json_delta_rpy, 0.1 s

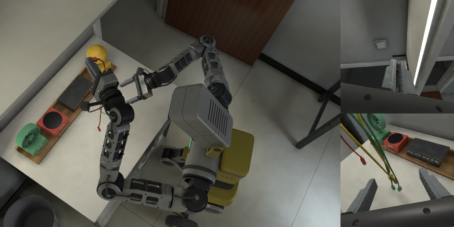R 437 -159 210, 73 42 -54, 49 -87 0, 80. L 516 -47 587, 75 -66 3, -22 -20 96, 7. Base. Camera 214 473 1516, 0 -42 -91, -96 -27 12

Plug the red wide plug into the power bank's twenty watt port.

{"left": {"grip": 0.00}}
